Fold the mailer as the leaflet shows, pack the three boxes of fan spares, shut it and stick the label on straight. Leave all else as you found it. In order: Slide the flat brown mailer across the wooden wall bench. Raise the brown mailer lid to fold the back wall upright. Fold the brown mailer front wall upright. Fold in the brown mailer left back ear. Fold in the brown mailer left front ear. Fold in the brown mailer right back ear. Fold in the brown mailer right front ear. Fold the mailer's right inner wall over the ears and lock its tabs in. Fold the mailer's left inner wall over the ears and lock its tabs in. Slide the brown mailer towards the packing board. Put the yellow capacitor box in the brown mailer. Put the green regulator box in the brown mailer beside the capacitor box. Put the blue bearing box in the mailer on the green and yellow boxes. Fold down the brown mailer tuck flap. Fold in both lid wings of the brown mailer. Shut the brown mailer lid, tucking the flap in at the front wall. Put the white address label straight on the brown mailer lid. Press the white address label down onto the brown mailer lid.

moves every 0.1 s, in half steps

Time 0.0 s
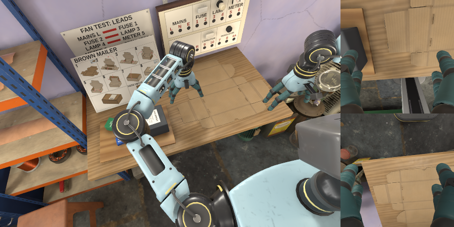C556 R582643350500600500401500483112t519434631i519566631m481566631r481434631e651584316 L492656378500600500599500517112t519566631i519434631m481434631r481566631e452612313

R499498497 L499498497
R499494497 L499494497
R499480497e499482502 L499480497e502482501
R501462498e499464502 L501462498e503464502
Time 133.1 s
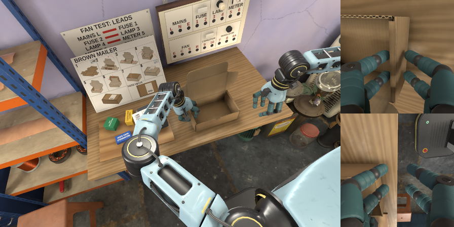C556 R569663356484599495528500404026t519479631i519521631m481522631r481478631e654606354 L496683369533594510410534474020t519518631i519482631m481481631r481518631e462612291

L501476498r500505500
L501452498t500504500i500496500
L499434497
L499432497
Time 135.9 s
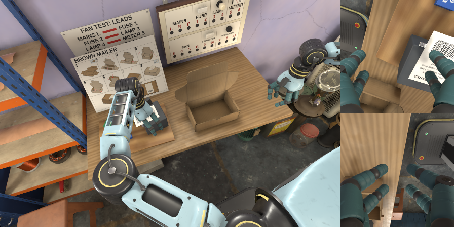C556 R587663367481598492539500408026t519479631i519521631m481522631r481478631e669607344 L452664350512599497436510576093t519555631i519445631m481445631r481554631e451603275

L442502472505544510500e492492483
L442502472505544510500
L442502472506544509500
L442502472506544509500
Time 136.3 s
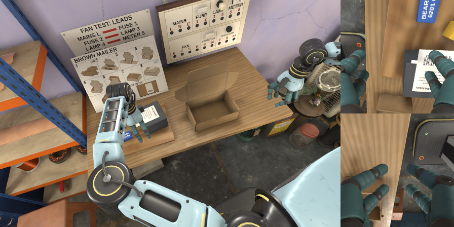C556 R587663366481598492539500408026t519479631i519521631m481522631r481478631e669608344 L440665345505600498461504592093t519555631i519445631m481445631r481554631e449603271

L443502473505542508500
L461500480503530507500
hold
L496498495501504503500
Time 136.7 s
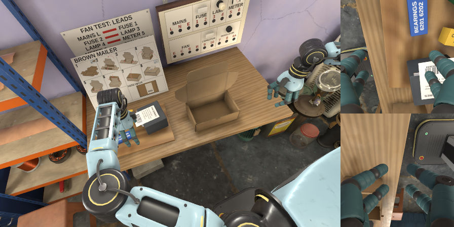C556 R587663366481598492539500408026t519479631i519521631m481522631r481478631e669607344 L433666342501600500479500598093t519555631i519445631m481445631r481554631e448603267

hold
hold
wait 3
L503498499
hold
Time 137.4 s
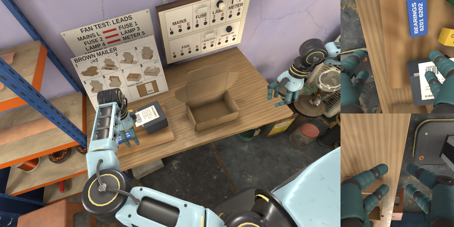C556 R587663366481598492539500408026t519479631i519521631m481522631r481478631e669608344 L432665342500600500480500598093t519555631i519445631m481445631r481554631e448603267

hold
hold
B501501499
B507506495
L501500498 B517515488
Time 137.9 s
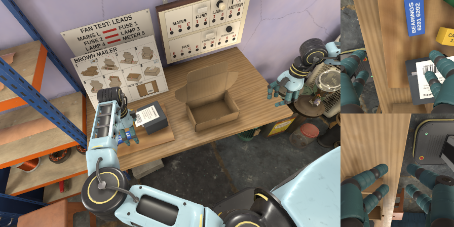C556 R586663367481598492538500408026t519479631i519521631m481522631r481478631e668608344 L432665344500600500481500598093t519555631i519445631m481445631r481554631e447603269

B529525481
B537532475
B541535472
B539533473
